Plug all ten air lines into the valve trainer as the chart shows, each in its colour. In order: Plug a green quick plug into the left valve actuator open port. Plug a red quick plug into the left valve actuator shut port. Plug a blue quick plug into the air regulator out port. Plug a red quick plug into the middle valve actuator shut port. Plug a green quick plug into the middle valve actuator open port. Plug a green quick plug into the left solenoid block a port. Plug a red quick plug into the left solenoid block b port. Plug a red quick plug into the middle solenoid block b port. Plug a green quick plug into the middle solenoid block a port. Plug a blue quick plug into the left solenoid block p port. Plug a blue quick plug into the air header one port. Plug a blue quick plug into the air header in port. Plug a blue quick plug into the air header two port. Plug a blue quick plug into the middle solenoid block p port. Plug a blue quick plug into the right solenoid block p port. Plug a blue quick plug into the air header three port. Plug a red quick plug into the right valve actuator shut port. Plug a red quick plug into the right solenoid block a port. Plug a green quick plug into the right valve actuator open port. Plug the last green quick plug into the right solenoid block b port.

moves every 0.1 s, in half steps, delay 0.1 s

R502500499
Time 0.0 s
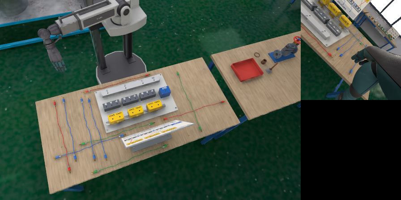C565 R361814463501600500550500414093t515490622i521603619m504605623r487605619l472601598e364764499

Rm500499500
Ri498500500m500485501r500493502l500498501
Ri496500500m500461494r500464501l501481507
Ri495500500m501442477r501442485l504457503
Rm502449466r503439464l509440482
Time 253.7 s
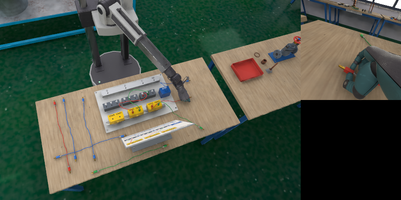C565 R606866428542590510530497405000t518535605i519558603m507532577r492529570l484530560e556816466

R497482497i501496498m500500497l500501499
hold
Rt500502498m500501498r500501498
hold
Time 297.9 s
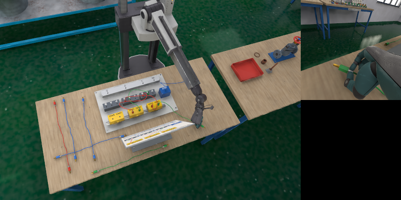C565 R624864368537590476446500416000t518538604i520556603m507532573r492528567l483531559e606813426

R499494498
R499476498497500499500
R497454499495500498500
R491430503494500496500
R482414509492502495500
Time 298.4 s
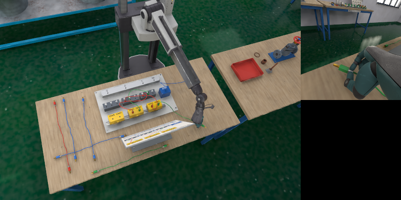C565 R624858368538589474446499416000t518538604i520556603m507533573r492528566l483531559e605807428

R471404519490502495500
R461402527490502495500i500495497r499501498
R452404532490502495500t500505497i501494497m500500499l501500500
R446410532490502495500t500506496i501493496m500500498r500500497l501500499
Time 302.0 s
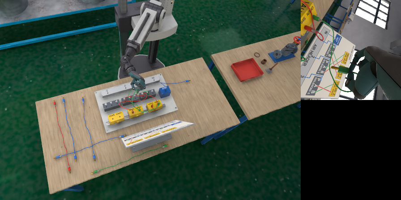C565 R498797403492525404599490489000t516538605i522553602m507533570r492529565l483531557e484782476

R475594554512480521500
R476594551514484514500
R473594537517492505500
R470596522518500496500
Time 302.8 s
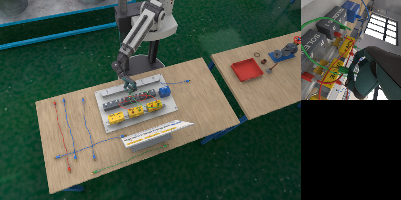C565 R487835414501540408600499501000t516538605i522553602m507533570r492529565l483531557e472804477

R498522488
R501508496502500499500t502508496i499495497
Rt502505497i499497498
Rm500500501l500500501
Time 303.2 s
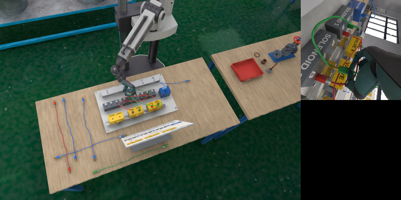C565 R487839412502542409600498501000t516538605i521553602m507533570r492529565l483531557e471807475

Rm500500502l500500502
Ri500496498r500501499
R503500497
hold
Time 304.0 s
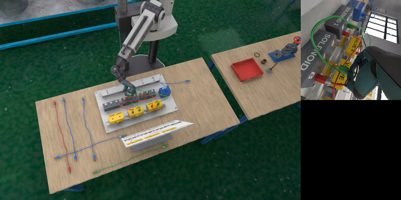C565 R487839412502542409600498501000t517538605i520554602m507533572r492530565l483531558e471806475

hold
hold
hold
hold
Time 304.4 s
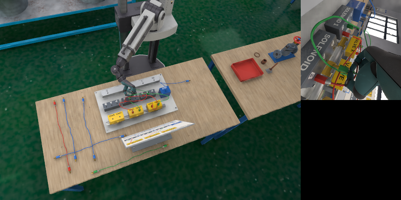C565 R487839412502542409600498501000t517538605i520554602m507533572r492530565l483531558e471806475

hold
hold
hold
hold
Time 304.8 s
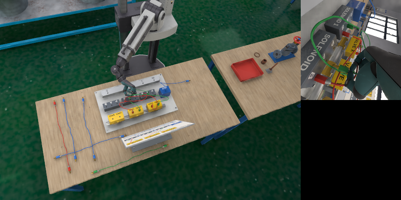C565 R487839412502542409600498501000t517538605i520554602m507533572r492530565l483531558e471806475

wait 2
R506508500
R511514502
R514516503
R511516502
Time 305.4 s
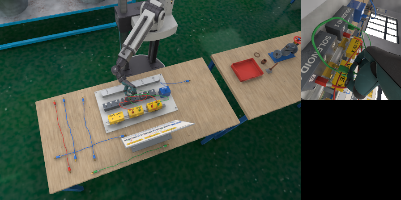C565 R488841413502542409600498501000t517538605i520554602m507533572r492530565l483531558e473808476

R509516501
R504514501
R502510499
R499506496
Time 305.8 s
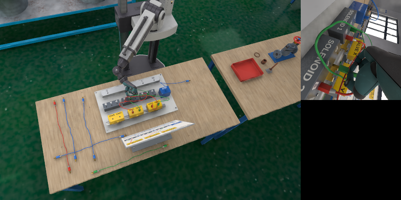C565 R490844413502542409600498501000t517538605i520554602m507533572r492530565l483531558e474810476

R494502494
R488500491
R486500490
R486500490
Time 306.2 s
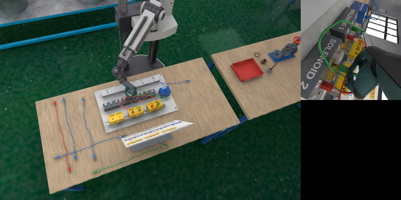C565 R488844412502542409600498501000t517538605i520554603m507533572r492530565l483531558e472811475

R486500490
R488500490
R488502490
R488502490
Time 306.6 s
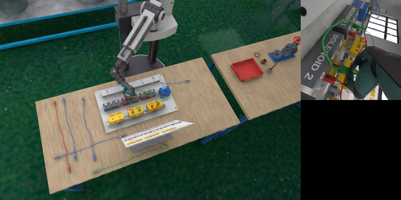C565 R485844411502542409600498501000t517538605i520554603m507533572r492530565l483531558e469811473

R486500490
R486500490
R485500488
R488500491l501500501
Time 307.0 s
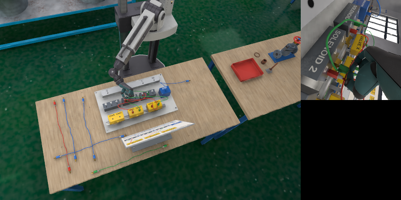C565 R482844409502542409600498501000t518538605i520554603m507533572r492530565l483531558e466811471

R504498501t500506497i501494497l501500500
R525496510t500507496i501493496m500500499
R536492517i501493495r499500498
R537490519t500505497i501495497m500500498l501500500
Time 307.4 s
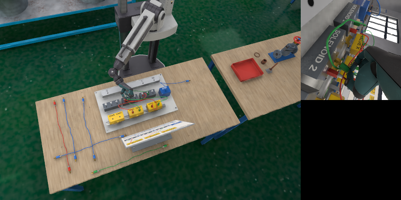C565 R484844410501542409600498501000t518539604i519554603m507533572r492530565l483531558e470810473

R523494511t500504497i501496497m500500499r499500499
R510498503m500500501l501500501
hold
Rm500500502l501500502
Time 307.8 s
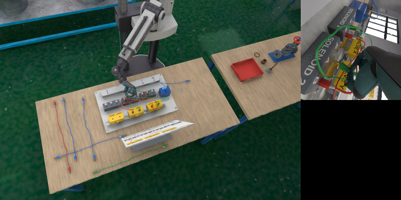C565 R488843413502542409600498501000t518538604i520554603m507533571r492529564l483531557e472809475

R501500496
R498502488490500502500
R497506480482500502500
R498510484
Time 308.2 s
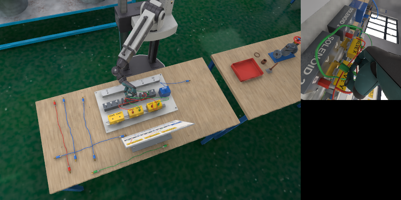C565 R488843411501538407600499501000t518538604i520554603m507533572r492529565l483531558e472811474

R499510492
R501510497498500501500
R502510499
R502506506
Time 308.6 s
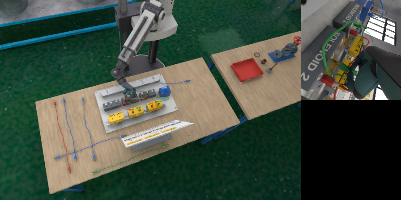C565 R488845410501534406600499501000t518538604i520554603m507533572r492529565l483531558e472814474

R500504513
R500502517
R500502517
R502506510t501506496i501495497l501500501
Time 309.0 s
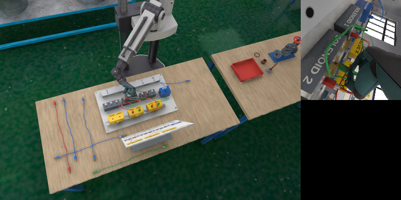C565 R487845413501534406600499501000t517538604i520554603m507533572r492529565l483531558e472814477

R503508501t501507496i501494497m500500499l501500500
R501506497t502506497i501495497m500500498
Rt502507496i501494496r500500498l501500499
Rt502508496i501493496
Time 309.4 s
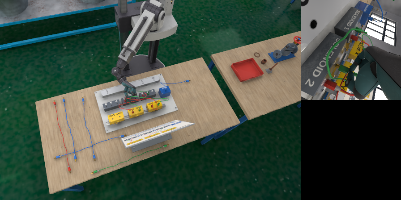C565 R487846414501534406600499501000t516538604i519554603m507533571r492529565l483531558e472815478

Rt503509495i502493495
Rt503510494i502492494
R501506497m500500499
R501512496t501508495i500494497
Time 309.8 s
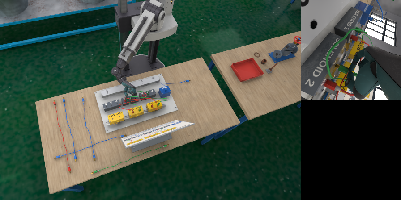C565 R488846414501534406600499501000t518541603i521551600m507533571r492529564l483531557e472815478

R501514497
R501516497
R501518496
R501518496t501509496
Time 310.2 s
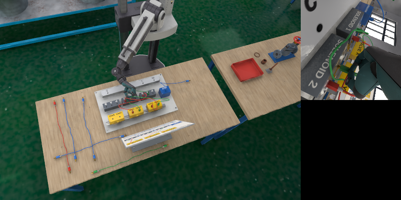C565 R487847414501534406600499501000t517541603i520550600m507533570r492529564l483531557e471816478

R502520495t502509496
hold
R504510492i501494497
R502506493
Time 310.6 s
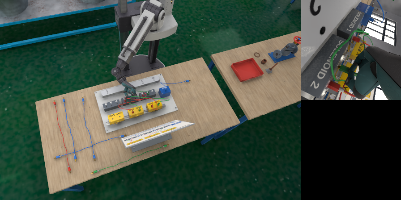C565 R487848414501534406600499501000t517541603i520550600m507533570r492529564l483531557e472816478

R502502493500500500500
R502500493
R502500495
hold
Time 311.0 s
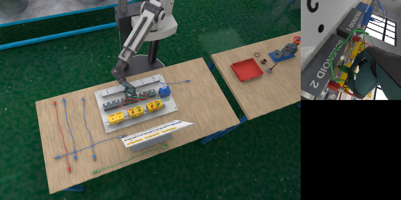C565 R487848414501535406600499501000t517540604i521550600m507533570r492529564l483531557e471816477

hold
Rt501508495i500497497m500500501r499500500l500500501
Rt500500498i499505501m500501507r499500503l500500502
Rt500492501i498514504m500501513r499501511l500501508
Rt500489501i497518506m499503511r500501508l500502512
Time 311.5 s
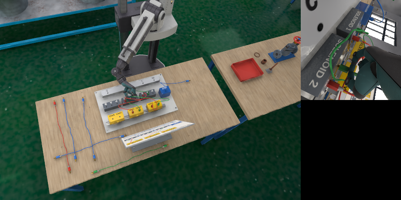C565 R487847414501534406600499501000t517540603i522551600m507533574r492529566l482531558e472816477

Ri496519506m499503509
Rt500493501i497509502m499503506r500501503
Rt500497500i498502500m500501504r500501503l500501504
Ri500498500r499501503l501500502
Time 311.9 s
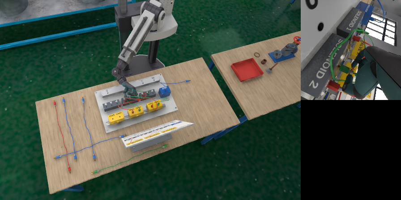C565 R487848414501534406600499501010t517528604i517570606m506536586r492531575l481532568e472816477

R501498504r500500502
R500496513r500500501l501500501
R501492521
R502492523
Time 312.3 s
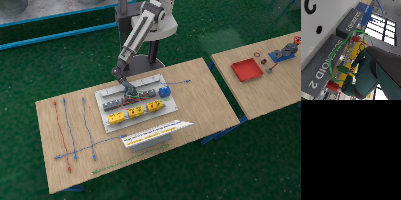C565 R487847416501534406600499501010t517528604i518568606m506536587r492531578l482532570e472815480

R502494516
R500498506
R500500500
hold
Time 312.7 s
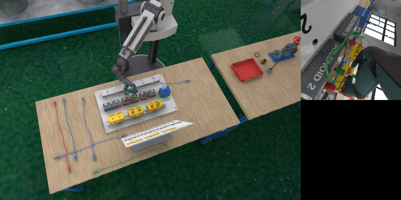C565 R487846419501534406600499501010t517528604i518568606m506536587r492531578l482532571e472814482

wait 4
R501508491
R501514485
R500518481
R500518481
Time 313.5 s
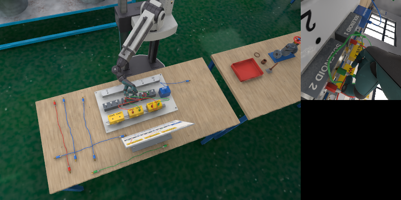C565 R487848417501534406600499501010t517528604i518568606m506536587r492531578l482532571e472816480

R500516481
R500516483
R500510487
hold
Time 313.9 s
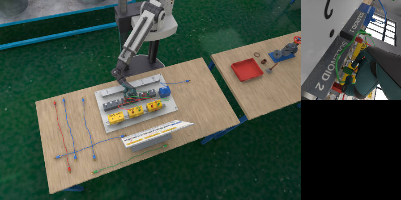C565 R487851413501534406600499501010t517528604i518568606m506536587r492531578l482532571e471819477

hold
hold
Rt500503500i500496499
Rt501505500i501495499
Ri501495499
